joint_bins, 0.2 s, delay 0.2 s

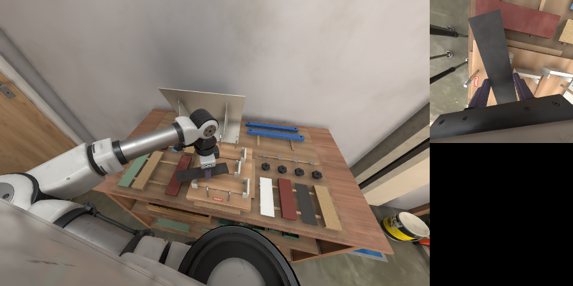R joints -98 101 82 137 77 88 19, 526 154 122, 0 1 -100, 86 52 0, 49. Torso joints 617. Base. Camera 246 26 590, 66 22 -72, 32 -95 0

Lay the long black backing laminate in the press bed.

140 126 131 135 133 125 137 106 128 128 128 128
